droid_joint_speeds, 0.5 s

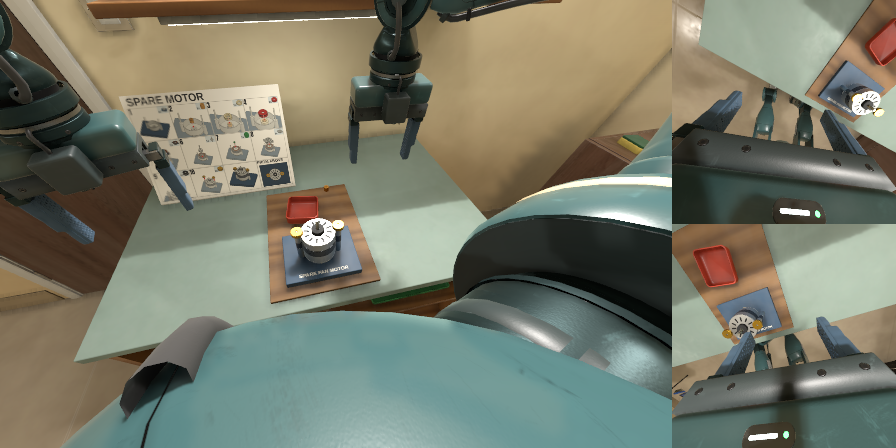R joints -21 129 29 117 -57 76 -118, 378 -289 271, 1 -1 -100, -37 -93 1, 87. L joints 134 26 -119 105 -53 76 -116, 407 95 281, 0 0 -100, 0 -100 0, 110. Torso joints 402. Base. Head -29 50. Camera 96 -38 505, 56 -32 -76, -49 -87 0

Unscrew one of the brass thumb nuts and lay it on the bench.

[-0.09, 0.14, -0.05, 0.08, 0.02, -0.23, 2.07, 0.69, 0.00, 0.00, 0.00, 0.00, 0.00, 0.00, 0.00, 0.00, 0.000, 0.000, 0.000, 0.000, 0.00, 0.00]
